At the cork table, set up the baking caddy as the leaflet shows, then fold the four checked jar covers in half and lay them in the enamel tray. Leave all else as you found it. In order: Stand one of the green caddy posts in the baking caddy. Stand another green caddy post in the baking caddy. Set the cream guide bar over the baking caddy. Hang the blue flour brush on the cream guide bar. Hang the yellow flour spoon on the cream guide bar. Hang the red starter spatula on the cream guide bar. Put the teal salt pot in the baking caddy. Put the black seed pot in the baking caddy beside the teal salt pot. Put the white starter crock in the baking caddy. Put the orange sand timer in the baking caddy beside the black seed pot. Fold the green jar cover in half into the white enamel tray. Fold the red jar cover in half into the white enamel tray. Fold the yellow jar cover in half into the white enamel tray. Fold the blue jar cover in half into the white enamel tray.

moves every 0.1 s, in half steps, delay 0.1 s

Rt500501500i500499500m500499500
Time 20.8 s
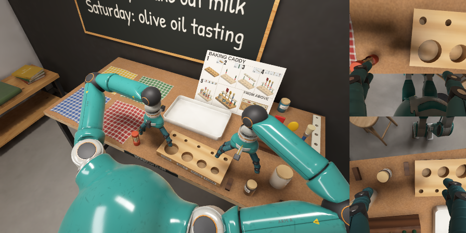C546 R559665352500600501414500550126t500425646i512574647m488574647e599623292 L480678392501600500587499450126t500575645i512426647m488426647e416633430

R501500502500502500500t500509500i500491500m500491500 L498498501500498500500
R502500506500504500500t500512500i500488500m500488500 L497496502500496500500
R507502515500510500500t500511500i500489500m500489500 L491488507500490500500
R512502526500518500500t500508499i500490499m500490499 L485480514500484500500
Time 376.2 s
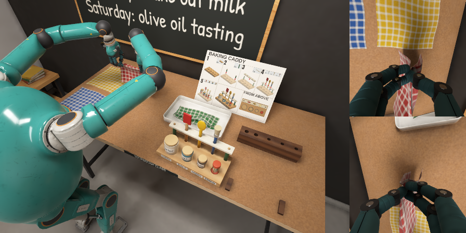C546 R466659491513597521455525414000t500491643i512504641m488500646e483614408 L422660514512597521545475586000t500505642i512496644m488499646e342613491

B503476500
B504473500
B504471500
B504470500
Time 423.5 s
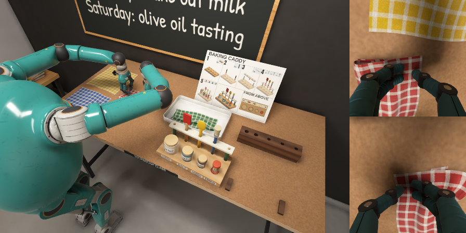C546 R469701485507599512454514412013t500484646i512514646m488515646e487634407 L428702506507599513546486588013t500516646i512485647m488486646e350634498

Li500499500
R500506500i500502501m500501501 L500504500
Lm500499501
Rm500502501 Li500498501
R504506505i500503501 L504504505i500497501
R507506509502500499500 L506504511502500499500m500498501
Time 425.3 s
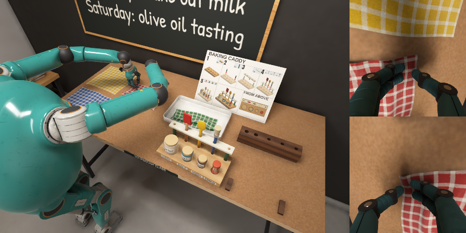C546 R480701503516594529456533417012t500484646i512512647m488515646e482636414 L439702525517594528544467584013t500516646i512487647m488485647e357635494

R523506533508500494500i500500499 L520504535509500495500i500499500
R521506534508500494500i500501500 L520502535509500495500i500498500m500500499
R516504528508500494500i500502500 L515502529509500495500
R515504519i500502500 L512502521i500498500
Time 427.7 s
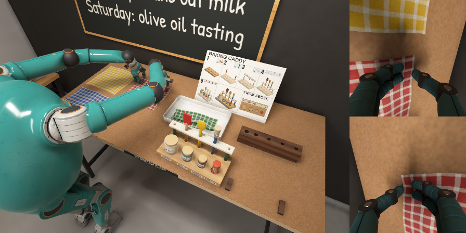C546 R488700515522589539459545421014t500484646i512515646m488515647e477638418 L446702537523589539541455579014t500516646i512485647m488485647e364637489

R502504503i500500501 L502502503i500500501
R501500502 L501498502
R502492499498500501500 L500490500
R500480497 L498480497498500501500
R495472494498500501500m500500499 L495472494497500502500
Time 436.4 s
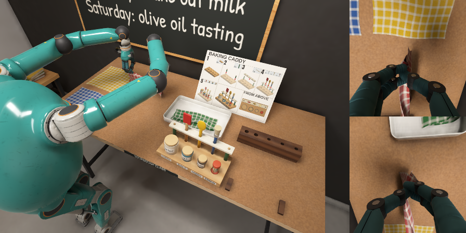C546 R477669493505600508454509412000t500500641i512500642m488511646e481619415 L434670517505600508547491588000t500495640i512491645m488494644e358618493

R468458524512500493500 L467458523512500493500
R467466523511500494500m500477489e491478507 L470466523509500493500
R477476516509500495500t500519488i500489495 L478476517506500495500
R489486509 L487486510
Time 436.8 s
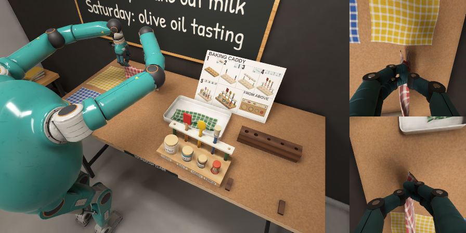C546 R470660498509598516454518413000t500500641i512500642m488511646e479615417 L428662521510598515546482587000t500495640i512491645m488494644e349614498

Ri500489494 L495494504502500499500
R498500501t500519487m500476488
hold
hold
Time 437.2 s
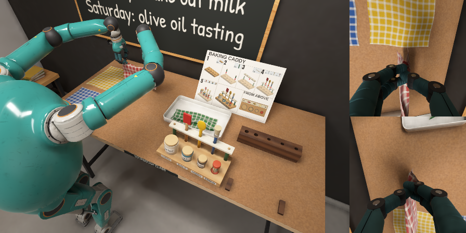C546 R470659499510598517455520413000t500501642i512500642m488511647e479615417 L426660522510598517546480587000t500495640i512491645m488494644e347613498

hold
hold
hold
hold
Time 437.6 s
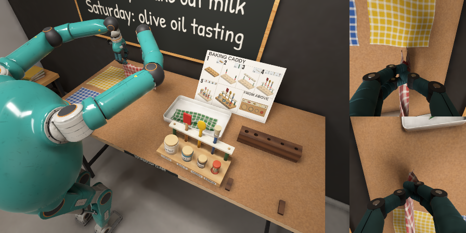C546 R469659499510598517455519413000t500501642i512500642m488511647e479615417 L426660522510598517546480587000t500495640i512491645m488494644e347613498

B500498500
B500496500
B501492500
B501489500
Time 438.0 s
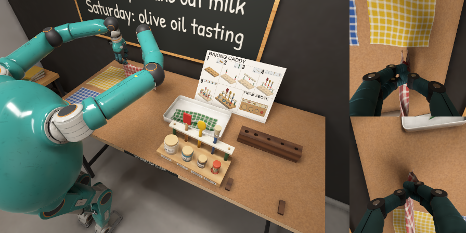C546 R470659498510598517455519413000t500501642i512500642m488511647e480615416 L427660522510598517546480587000t500495640i512491645m488494644e349613497

B501486500
B501483500
B501481500
B502478501
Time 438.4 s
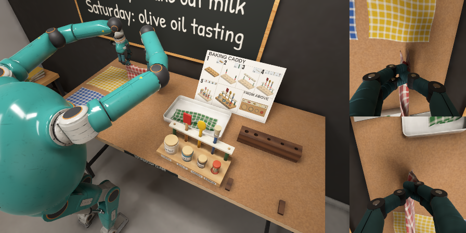C546 R476659495510598517455519413000t500501642i512500642m488511647e487615413 L433660519510598517546480587000t500495640i512491645m488494644e355613494

B502476501
B502473500
B502471500
B502468500
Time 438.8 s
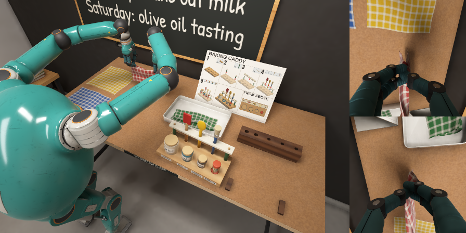C546 R485659491510598517455519413000t500501642i512500642m488511647e494615410 L442660515510598517546481587000t500495640i512491645m488494644e363613491

B502466500
B502465501
B503465501
B503463500
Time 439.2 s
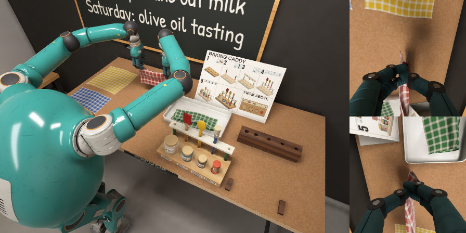C546 R498659485510598517455519413000t500501642i512500642m488511647e507615403 L455660508510598517545480587000t500495640i512491645m488494644e376613484

B503462500
B503462501
B503461501
B502460500
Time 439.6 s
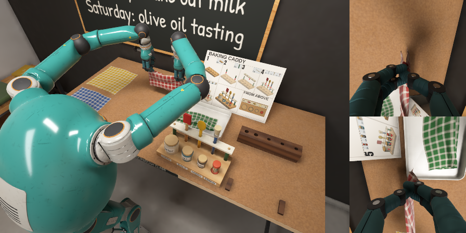C546 R514659477509598517455519413000t500501642i512500642m488511647e526615395 L471660500510598517545480587000t500495640i512491645m488494644e394613475

B502461500
B503461500
B503462501
B503463501
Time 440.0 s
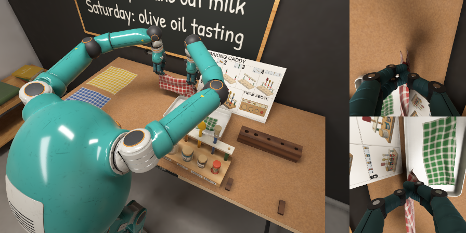C546 R530659469509598517455519413000t500501642i512500642m488511647e541615387 L487660493510598517545480587000t500495640i512491645m488494644e409613467

B503464500
B502465500
B502467501
B502469501
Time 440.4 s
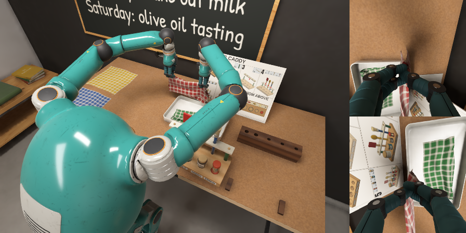C546 R544659463509598517455519413000t500501642i512500642m488511647e555615380 L501660486510598517545480587000t500495640i512491645m488494644e423613460

B502471500
B502473500
B502474500
B502477500
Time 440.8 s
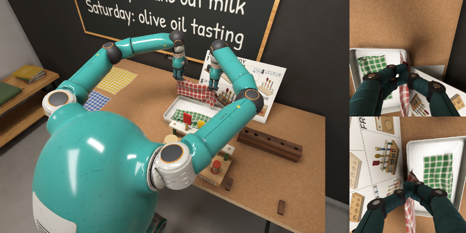C546 R555659457509598517455519413000t500501642i512500642m488511647e566615375 L512660481510598517545480587000t500495640i512491645m488494644e434613455

B502480500
B501483500
B501486501
B501489501
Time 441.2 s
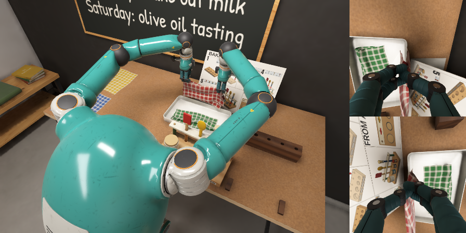C546 R563659454509598517455519413000t500501642i512500642m488511647e573615372 L519660477510598517545481587000t500495640i512491645m488494644e441613452

B500492500
B500495500
hold
hold
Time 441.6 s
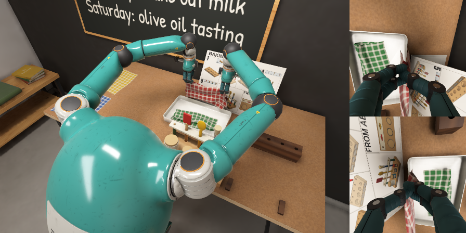C546 R565659452509598517455519413000t500501642i512500642m488511647e575615371 L522660476510598517545480587000t500495640i512491645m488494644e443613451

hold
hold
hold
hold
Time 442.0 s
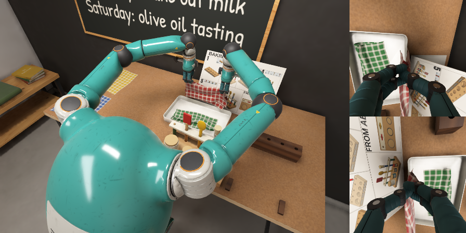C546 R565659453509598517455519413000t500501642i512500642m488511647e575615371 L522660476510598517545480587000t500495640i512491645m488494644e443613451

hold
hold
hold
R498500497 L498500497
R495498494 L495498494
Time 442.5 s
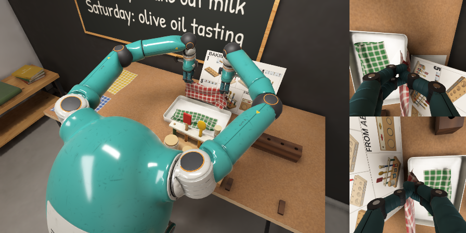C546 R565659453509598517455519413000t500501642i512500642m488511647e575615371 L522660476510598517545480587000t500495640i512491645m488494644e443613451

R489496483 L488498484498500501500
R482496473498502501500 L480496475
R477496467497502502500 L476496468498502501500
R474494467 L476496466497502502500
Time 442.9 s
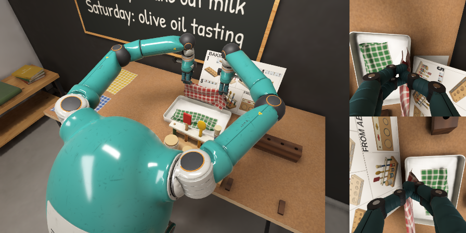C546 R563659449509598517455519413000t500501642i512500642m488511647e577614369 L519660472510598516545481587000t500495640i512491645m488494644e440613452

R474496467497500502500 L476496466
R477498467 L476496466497500502500
R481498469496502501500 L478498469
R482500471 L482500471497500502500
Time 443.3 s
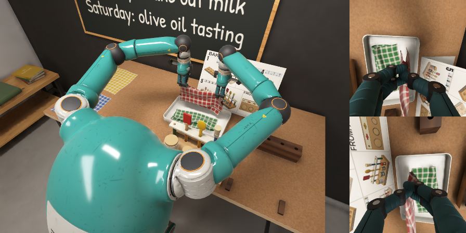C546 R557658441508599515454517413000t500501642i512500642m488511647e580614365 L513659464508599514546483587000t500495640i512491645m488494644e434612454

R484500472497500502500 L484502472
R484502472 L485502471496500501500
R482502471497500502500 L482502471496500501500
R482502471497500502500e507492487 L484502472497500502500
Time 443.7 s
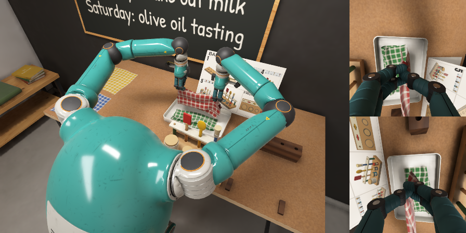C546 R553658435507599513454515413000t500501642i512500642m488511647e582614362 L510659458508599512546486588000t500495640i512491645m488494644e431612455

R485502474497500502500 L485504474497500502500
R488506479496500501500 L487506477497500502500
R491510485 L491510485497500502500
R494514489497500502500 L493514491
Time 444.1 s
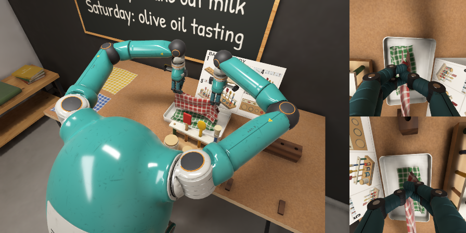C546 R550659429506599510454512412000t500501642i512500642m488511647e583613360 L507660452506599510546488588000t500495640i512491645m488494644e429613455

R497516492 L495516494498500501500
R496516495 L498516494
R498516497 L499516496498500501500
R499516498498500501500 L499516498
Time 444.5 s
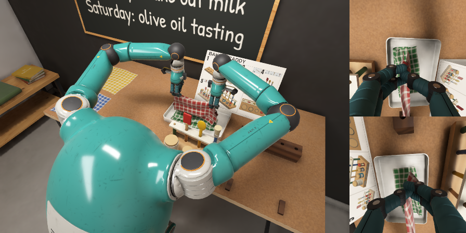C546 R549662428505599509453511412000t500501642i512500642m488511647e584615359 L506664451505599509546489588000t500495640i512491645m488494644e429615455

R500516500 L500516500
R500516500 L500516500
R501514502 L501514502
R501514502 L501514502
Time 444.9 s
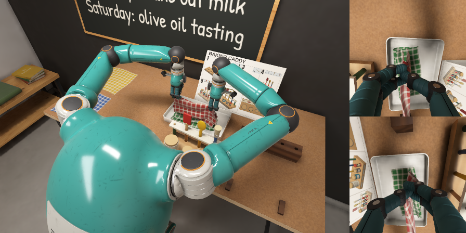C546 R549666428505600508453510412000t500501642i512500642m488511647e584616359 L506667451505600509546490588000t500495640i512491645m488494644e429616456

R501516502 L501516502
R501516502 L501516502
R501514502 L501514502
R500512500 L500512503
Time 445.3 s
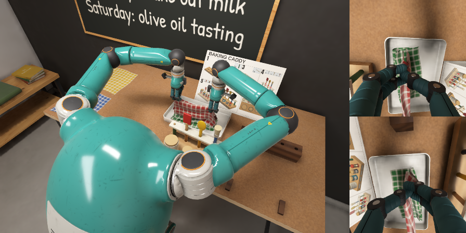C546 R549669428505600508453510412000t500501642i512500642m488511647e584619359 L506670451505600509546490588000t500495640i512491645m488494644e429618456

R500508500 L500508500
R500504500 L500504500
R501502502 L500502500
hold
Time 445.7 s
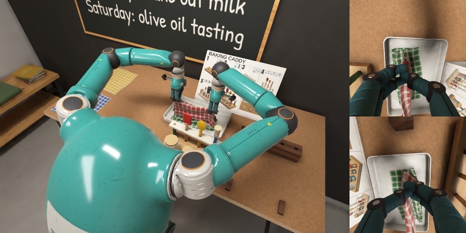C546 R549671428505600508453510412000t500501642i512500642m488511647e584619359 L506672451505600509546490588000t500495640i512491645m488494644e429619456

R500500500
hold
hold
hold
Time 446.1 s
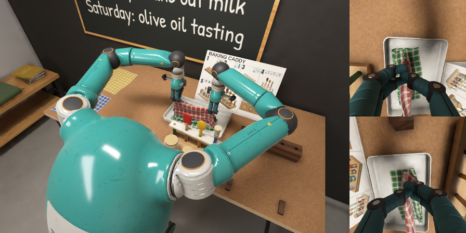C546 R549671428505600508453510412000t500501642i512500642m488511647e584619359 L506672451505600509546490588000t500495640i512491645m488494644e429619456

hold
hold
R500502500 L500502500
R500508500 L501508502497500500500
R500512500498500501500 L501512502
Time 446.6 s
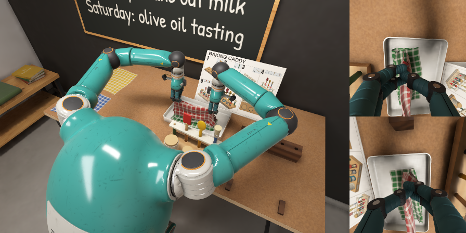C546 R549671428505600509453510412000t500501642i512500642m488511647e584620359 L506672451505600509546490588000t500495640i512491645m488494644e429620456

R501514502 L500514500498500501500
R501514502497500502500 L500514500498500501500
R502516503 L502514503497500502500
R503514508497500502500 L505514506
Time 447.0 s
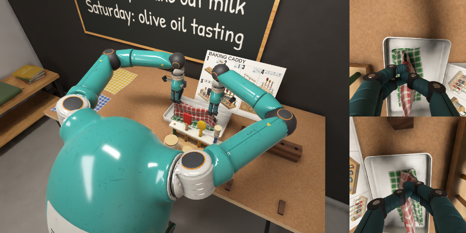C546 R550674428504600507453508412000t500501642i512500642m488511647e584621360 L506675451504600507546492588000t500495640i512491645m488494644e429621456

R506512511496500501500 L506512511497500502500
R508510514496500501500 L508510514496500501500
R508508517497500502500 L511510517494500502500
R509510518497500502500 L511510517
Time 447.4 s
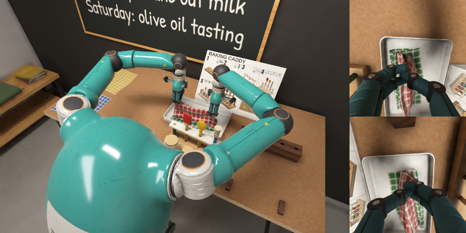C546 R551677431502600504453504412000t500501642i512500642m488511647e583623363 L507678454503600504546496589000t500495640i512491645m488494644e432623455

R511510517497500502500 L511510517497500502500
R511510517494500502500 L509510518497500502500
R509510515 L509510518495500504500
R509510515497500502500 L509510515
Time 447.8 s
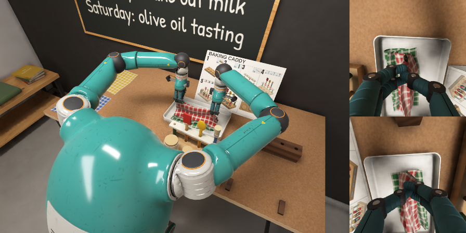C546 R553679435500600500453500412000t500501642i512500642m488511647e580624366 L510680458500600500546499589000t500495640i512491645m488494644e435624455

R509512515495500504500 L509510515497500502500
R509514515495500504500 L509512515494500502500
R511514517496500501500 L508512517494500502500
R509512515496500501500 L509512515497500502500
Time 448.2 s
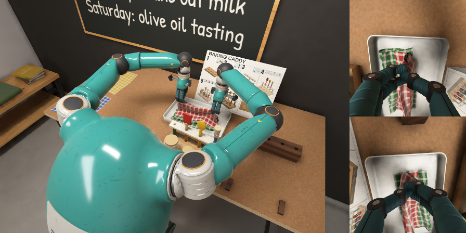C546 R555681438498600497453496412000t500501642i512500642m488511647e578626369 L512683461498600496546504588000t500495640i512491645m488494644e438626454

R509510515497500502500 L509512515497500502500
R509512515495500504500 L509512515495500504500
R509514515 L509514515
R507516515496500501500 L509514515497500502500
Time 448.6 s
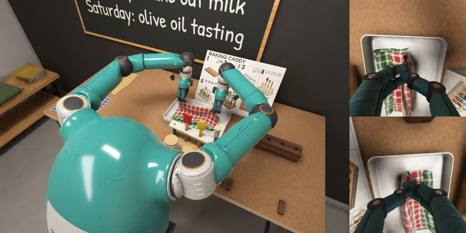C546 R557684442496600493453492412000t500501642i512500642m488511647e575628373 L514685464496600493546508588000t500495640i512491645m488494644e443628452

R508516514496500501500 L508514514496500501500
R507516512497500502500 L508516514496500501500
R507516512497500502500 L508516514497500502500
R508516514497500502500 L508516514497500502500
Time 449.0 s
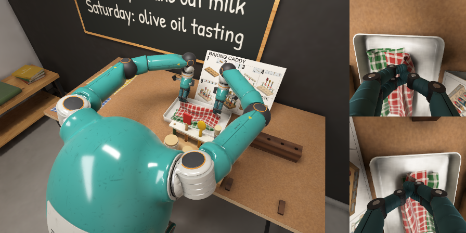C546 R559687444494599490453489412000t500501642i512500642m488511647e571630377 L515689468495599490546511588000t500495640i512491645m488494644e448630450

R507514512497500502500 L509514511497500502500
R506512511496500501500 L506512511497500502500
R505510506 L503508508
R502504503 L502504503
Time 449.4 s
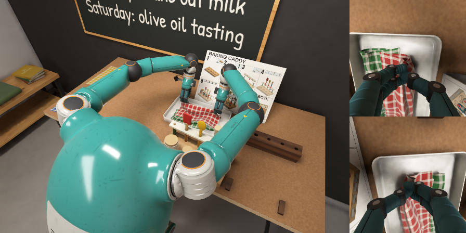C546 R560690447493599487454485413000t500501642i512500642m488511647e567631380 L517692470493599487546515588000t500495640i512491645m488494644e452631447

R501502502 L501502502
hold
hold
hold
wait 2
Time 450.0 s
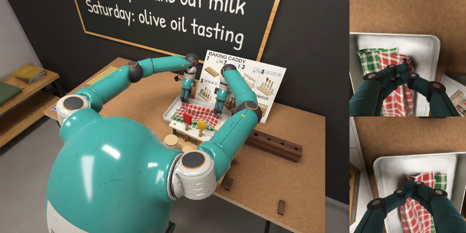C546 R560691447493599487454486413000t500501642i512500642m488511647e567632380 L517692470493599488546514588000t500495640i512491645m488494644e453631447

R501502502 L501502502
R502506506504500499500e502494496 L504506505503500498500
R505508509508500497500 L505508509506500495500
R506508511509500495500 L506508511511500494500
R506512511511500494500 L506510511511500494500
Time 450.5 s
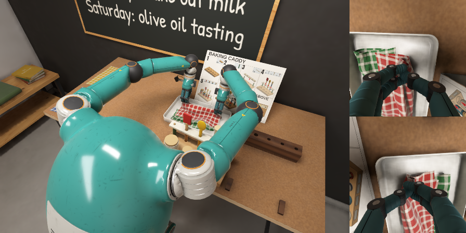C546 R561692449495599491453490412000t500501642i512500642m488511647e568631380 L518693472495599491546510588000t500495640i512491645m488494644e452631448

R507510509511500494500 L506510511511500494500
R506510508511500494500 L505510509511500494500
R503512508511500494500 L504512505508500494500
R501512504509500495500 L502512503508500494500
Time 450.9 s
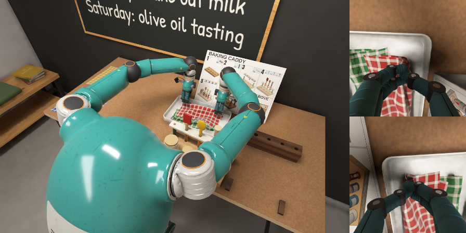C546 R563694451499600499453499412000t500501642i512500642m488511647e570632377 L519696474499600499547501588000t500495640i512491645m488494644e449632449

R502512503509500495500 L502512503509500495500
R502512503509500495500 L502512503509500495500
R501512502508500494500 L500512503508500494500
R498510501506500495500 L498510501506500495500
